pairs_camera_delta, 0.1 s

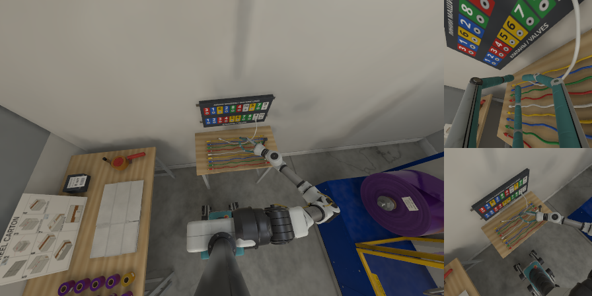R 142 -61 1130, -66 -44 61, 29 60 75, 22, tips 0 -17 199, 15 9 199, -15 9 200. Base. Camera 1137, -1 -45 -89

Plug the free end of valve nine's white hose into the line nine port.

position x=-21 y=-6 z=+13 rotation rx=-5.1 ry=+1.7 rz=-6.4 grip=+1 index index_x=+0 index_y=+0 index_z=+1 middle middle_x=+0 middle_y=+0 middle_z=+0 | base forward=+0 left=+0 turn_left=+0.0
